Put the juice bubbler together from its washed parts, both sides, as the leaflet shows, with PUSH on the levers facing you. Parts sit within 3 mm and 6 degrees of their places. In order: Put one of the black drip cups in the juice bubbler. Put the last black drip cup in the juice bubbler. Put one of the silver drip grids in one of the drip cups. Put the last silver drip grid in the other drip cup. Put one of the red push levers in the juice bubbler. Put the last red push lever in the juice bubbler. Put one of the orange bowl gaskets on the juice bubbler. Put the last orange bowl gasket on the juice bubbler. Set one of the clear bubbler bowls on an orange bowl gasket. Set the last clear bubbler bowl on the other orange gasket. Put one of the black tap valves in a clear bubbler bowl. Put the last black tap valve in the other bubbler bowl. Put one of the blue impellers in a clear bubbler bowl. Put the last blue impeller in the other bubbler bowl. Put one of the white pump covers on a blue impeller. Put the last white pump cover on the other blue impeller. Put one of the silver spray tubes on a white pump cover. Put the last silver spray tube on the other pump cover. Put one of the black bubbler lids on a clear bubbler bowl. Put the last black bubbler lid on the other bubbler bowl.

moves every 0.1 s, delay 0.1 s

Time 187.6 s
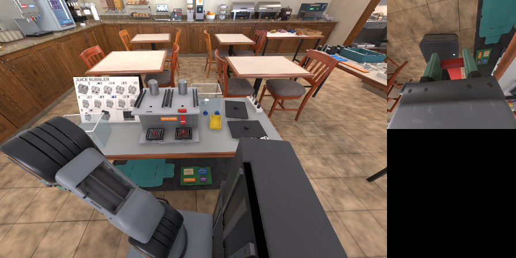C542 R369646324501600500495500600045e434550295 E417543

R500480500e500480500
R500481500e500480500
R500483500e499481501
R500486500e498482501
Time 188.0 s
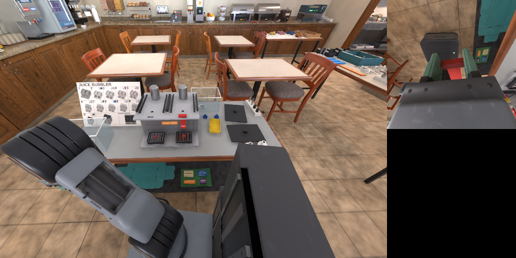C542 R369646324501600500495500600045e434551295 E417543

R500489500e498486501
R500492500e500491500
Re501496500
hold
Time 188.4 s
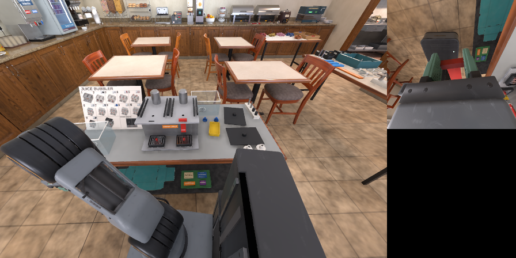C542 R369648324501600500495500600045e433551295 E417543

hold
R500498500
R500494500e501495500
R500487500e500487500
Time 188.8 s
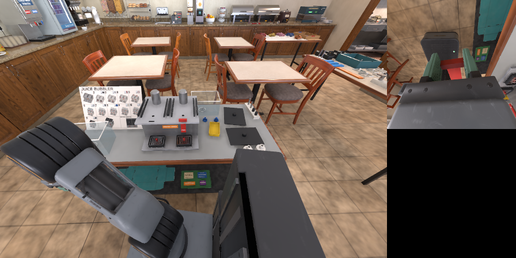C542 R369647324501600500495500600045e434552295 E417543

R500479500e501480500
R500474500e502477499
R500474500e502478499
R500478500e501479500
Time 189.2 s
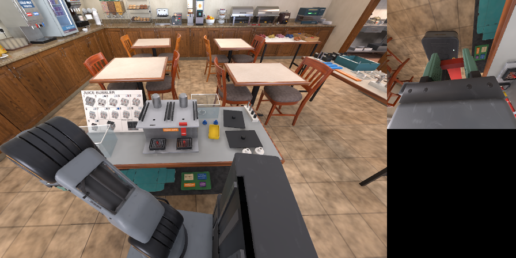C542 R369646324501600500495500600045e434551295 E417543

R500480500e500480500
R500481500e500480500
R500484500e498481501
R500492500e497487502
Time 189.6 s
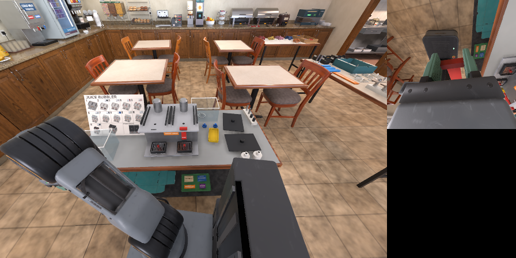C542 R369647324501600500495500600045e434551295 E417543

hold
hold
hold
hold
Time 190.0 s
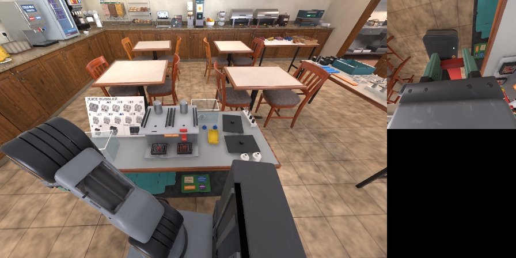C542 R369648324501600500495500600045e433552295 E417543

hold
B494500500
B482500500
R502498500 B468500500
B456500500
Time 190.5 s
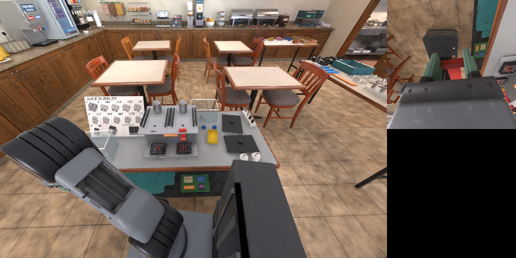C542 R369648324501600500495500600045e434552295 E417543

B447500500
B441500500
B440500500
B443500500
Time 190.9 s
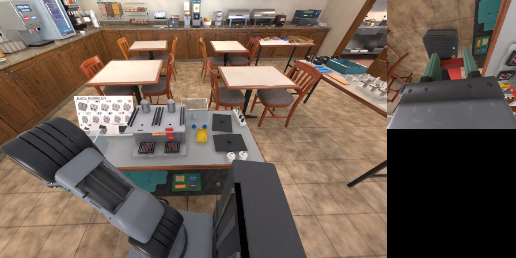C542 R369648324501600500495500600045e437551295 E417543

B451500500
B461500500
B474500500
B488500500
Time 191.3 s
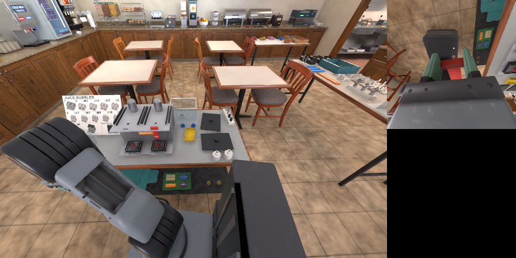C542 R369647324501600500495500600045e434551295 E417543

hold
hold
hold
hold
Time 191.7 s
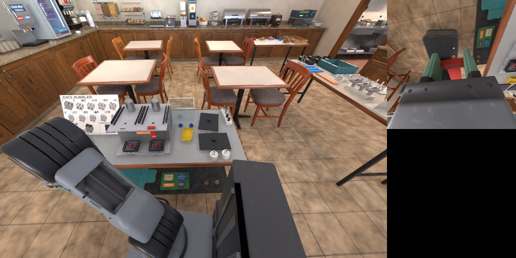C542 R369648324501600500495500600045e434551295 E417543

R501495502500495501500
R502490504500490502500
R504489507499486503500
R504492508499483503500
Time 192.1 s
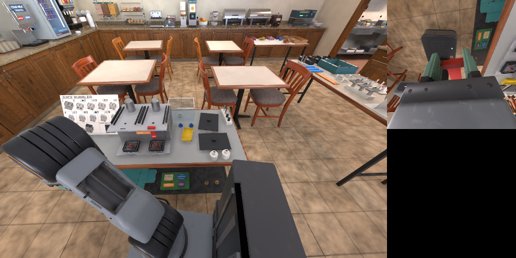C542 R369645325499600500485500599045e436550295 E417543

R504493509499482504500
R505494508499482504500
R506495508499482504500
R505495508498482504500
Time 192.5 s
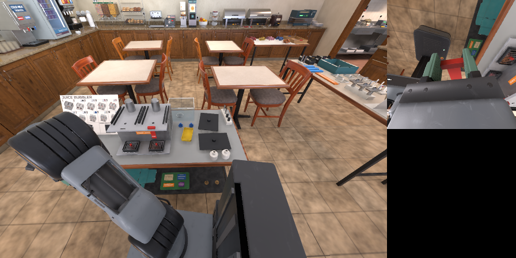C542 R372642329493600497459500591045e439548296 E417543

R505495507498482503500
R505496508498482503500
R505496507497482503500
R505496507497482503500
